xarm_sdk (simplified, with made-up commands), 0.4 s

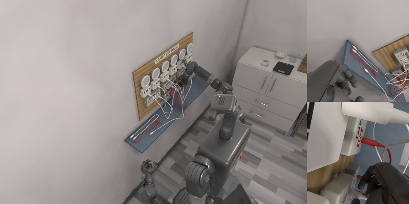R 604 -440 1070, 49 71 -51, -2 -57 -82, 10, tips 18 29 106, 18 65 108, 6 45 69, -10 41 61, -22 40 56. L 314 203 1009, 7 -100 -6, -94 -9 32, 9, tips 18 -30 106, 17 -65 108, 6 -43 74, -10 -40 66, -21 -39 60. Base. Camera -172 703 2149, 49 -54 -68, -77 -64 -5
right.set_servo_cartesian([603.9, -440.0, 1070.3, -121.7, -15.2, -25.5])
right.set_gripper_position(90)
right.move_thumb(18.0, 29.4, 106.4)
right.move_index(17.8, 64.7, 107.6)
right.move_middle(6.3, 44.6, 69.2)
right.move_ring(-9.6, 41.5, 60.7)
right.move_little(-21.7, 39.7, 55.7)
left.set_servo_cartesian([314.0, 202.7, 1009.4, 100.6, -70.8, -5.9])
left.set_gripper_position(83)
left.move_thumb(18.0, -29.6, 106.1)
left.move_index(17.5, -64.7, 108.1)
left.move_middle(6.0, -43.2, 73.6)
left.move_ring(-10.0, -40.2, 66.0)
left.move_little(-21.4, -39.3, 59.7)
base.move(0.0, 0.0, 0.0)

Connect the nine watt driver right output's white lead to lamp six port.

right.set_servo_cartesian([566.4, -455.4, 1087.2, -121.7, -15.2, -25.5])
right.set_gripper_position(86)
right.move_thumb(18.1, 29.5, 106.8)
right.move_index(18.0, 64.2, 107.9)
right.move_middle(6.3, 43.5, 74.1)
right.move_ring(-9.6, 41.3, 63.5)
right.move_little(-21.7, 39.7, 58.4)
left.set_servo_cartesian([314.4, 202.8, 1009.3, 100.4, -70.8, -5.6])
left.set_gripper_position(84)
left.move_thumb(18.1, -28.9, 106.2)
left.move_index(17.5, -64.9, 107.3)
left.move_middle(5.8, -43.4, 73.9)
left.move_ring(-10.1, -40.4, 66.0)
left.move_little(-21.1, -39.3, 59.7)
base.move(0.1, 0.0, 0.0)
